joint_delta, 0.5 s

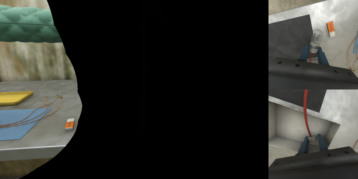R joints -62 146 49 91 114 -67 20, 860 -222 799, -1 0 -100, -42 91 0, 30. L joints 99 8 -93 94 99 -88 57, 685 -219 858, 0 0 -100, 49 87 0, 29. Torso joints 454. Camera 176 -256 1033, 94 -16 -29, -17 -99 -2

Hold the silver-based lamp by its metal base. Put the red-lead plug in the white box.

R515498504500510485497500 L500500500500500500500471
